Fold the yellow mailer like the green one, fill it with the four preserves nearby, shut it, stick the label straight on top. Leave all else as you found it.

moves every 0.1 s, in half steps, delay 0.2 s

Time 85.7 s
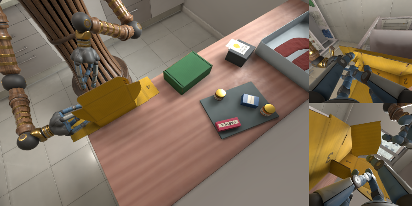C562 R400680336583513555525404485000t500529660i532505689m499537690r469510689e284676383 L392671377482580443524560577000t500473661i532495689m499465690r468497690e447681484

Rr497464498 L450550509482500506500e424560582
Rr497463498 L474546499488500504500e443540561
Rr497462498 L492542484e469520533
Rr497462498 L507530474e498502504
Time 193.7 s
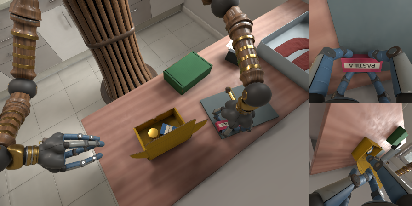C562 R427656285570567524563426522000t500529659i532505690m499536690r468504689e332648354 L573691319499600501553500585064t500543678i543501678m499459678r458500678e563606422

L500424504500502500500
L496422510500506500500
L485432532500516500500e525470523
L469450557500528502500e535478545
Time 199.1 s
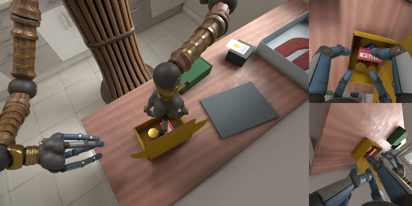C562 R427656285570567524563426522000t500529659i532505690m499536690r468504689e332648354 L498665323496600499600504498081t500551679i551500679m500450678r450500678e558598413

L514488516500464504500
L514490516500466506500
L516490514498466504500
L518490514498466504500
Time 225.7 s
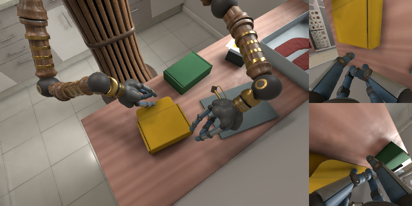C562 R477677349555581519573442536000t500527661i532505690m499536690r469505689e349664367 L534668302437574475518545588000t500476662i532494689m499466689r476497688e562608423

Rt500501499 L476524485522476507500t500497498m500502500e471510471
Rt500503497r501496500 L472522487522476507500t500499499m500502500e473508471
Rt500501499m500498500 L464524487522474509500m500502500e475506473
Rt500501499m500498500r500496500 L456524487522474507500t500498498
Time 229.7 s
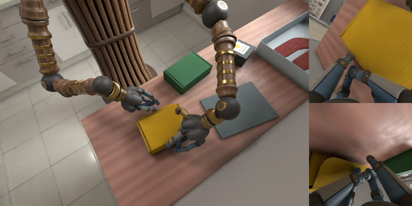C562 R480688343563578502567444549000t500527661i532505690m499535690r481509687e346671378 L508685297436573478464496593000t500472660i531493689m499465690r464494688e554614415

R488480520514502508500r466481505 L498500498t500498498m500502500r501508501
R487474522514502508500r473484503 L498500496
R487476524510502506500m500498500r474490502 L498498498m500503500r500507500
R485486528m500498500r480492501 Lm500504499r502505500
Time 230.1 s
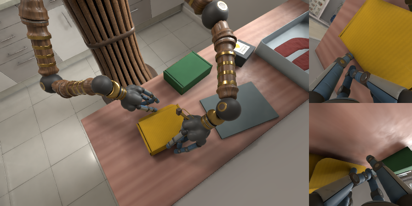C562 R479685347560580508569443545000t500527661i532505690m499535690r463497691e347669375 L508685296436573479464495593000t500472660i532494689m499463690r464496690e553614414

R483494534498502500500r483496500 Lm500505499
R483500540494500498500r490498500 Lt500498498r503503499
R491494544494500498500m500497499r497500500 Li499501500r504503499
R509474544494500498500r501503500 Li499500500r504502499
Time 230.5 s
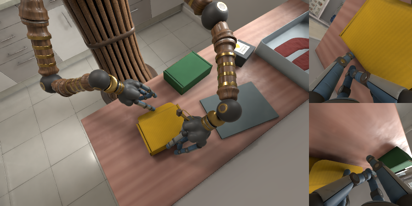C562 R475682353559580509570443543000t500526661i532505690m499535690r444490692e345672380 L508685296436573479464495593000t500472660i532496689m499464690r465499691e553614414

R519466536494500498500r510509500 Lt500499499i500499500
R510480520m500498500r516512499 Li500498500m500503499r504501499
Rr515510499 Lt500499499r504501499
R498498502r515505498 Lt500499499r504500499
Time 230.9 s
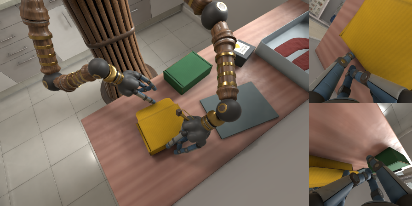C562 R477677361561579505569444546000t500526661i532505690m499534690r446496692e347673381 L508685296435573479464495593000t500473661i532496689m499464690r466499690e553614414

Rr513502498 Lm500501499
R502490500 Lt500500499r503500499
R510466496502498500500
R516454492502498502500 Lm500501500r501500500
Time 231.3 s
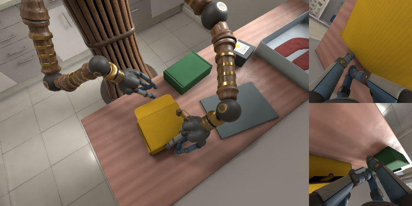C562 R477677361561579505569444546000t500526661i532505690m499535690r464503690e347673380 L508685296435573479464495593000t500472660i532495689m499464690r469498689e553614414

R518468486502500502500 L500498502500498500500t500499499m500502500r501500500
R516490480500500500500 Lt500498499
R513510476494498496500 Lr499499500
R511522472490500494500 Lr498499501
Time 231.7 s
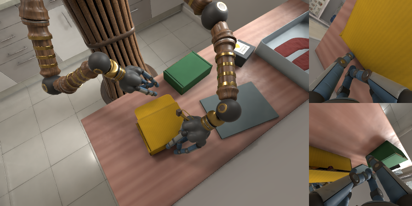C562 R481670359559580507570445546000t500526661i532505690m499535690r468504690e352668371 L508685296436573478463495593000t500473660i532495689m499465690r470498689e553614414

R511526470490500494500
R509520472490500494500 L500500502r498501501
R506510484r493498502 Lr497502500
Lr501502499
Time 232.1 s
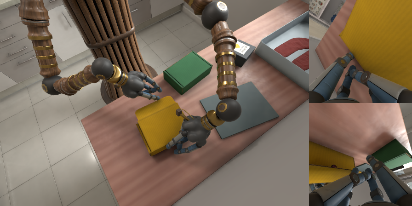C562 R484675352562578502567445550000t500526661i532505690m499535690r475505688e351669373 L508685296436573478463495593000t500472660i532493689m499464690r469495690e553614414

Rr490497503 Li499502500r499503500
Lr498503500
R500500492496502498500r485496503 Li499503500
R505504476486500494500r484496503
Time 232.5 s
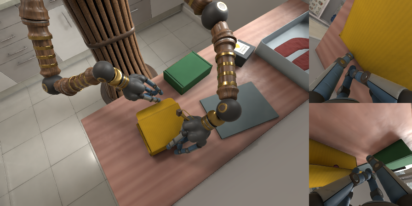C562 R485675351563578501567445551000t500526661i532505690m499535690r477505688e351669373 L508685296436573478463495593000t500472660i533493690m499464690r469495689e553614414

R509508464480500490500r483496504 Lr499504500
R511510460480500490500r484495504 Lr498504501
R513510462482502492500r486495503 Li499504500
R513510462482502492500r488495502 Lr498504501
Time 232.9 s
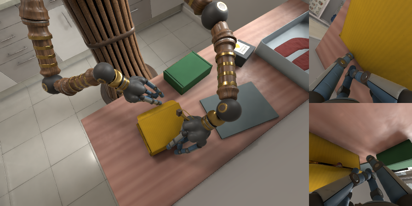C562 R487677346567574494564447557000t500526661i532505690m499535690r470505689e349670375 L508685296436573478463495593000t500472660i532493690m499464690r469495689e553614414

R513508466484502492500
R511508472488502494500 Li498504500
R508510480490500496500 L496498504500500500500
R504514492492500496500r493497501
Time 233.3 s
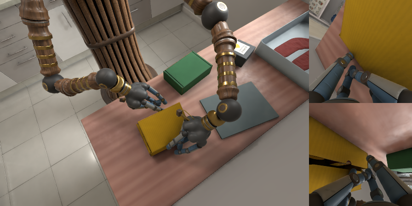C562 R490679337570569485561451562000t500526661i532505690m499535690r464503690e349671376 L509685295436573478463495593000t500472660i533494690m499464690r468496690e553614414

R500514500492502496500 Li500504500r499504500
Rr494499501 Li499504499
Rr494500501 Lr500504500
Rr495500501
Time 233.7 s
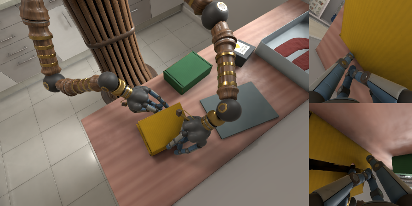C562 R491682335572567481560454565000t500526661i532505690m499535690r461501691e348672380 L508685295436573478463495593000t500472660i532495690m499464690r467496690e553614414

Rr496500501
Rr498500501 Li499503500
R498500504r500501500 L500500504i498503500
R496500510r503501500 L504500498
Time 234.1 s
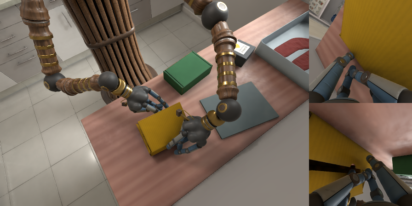C562 R491682335572566480560454565000t500526661i532505690m499535690r460502691e348673380 L508685295436573478463495593000t500472660i532495689m499464690r468497690e553614414

R494502516r501500500 L506498494500498500500i498503500r500502501
R492502518r502500500 L504498492i500501500
R494502514r499500500 L502488490500500498500i501498500r501498500
R496500506r501500500 L494460488502500494500i501497500r499497500
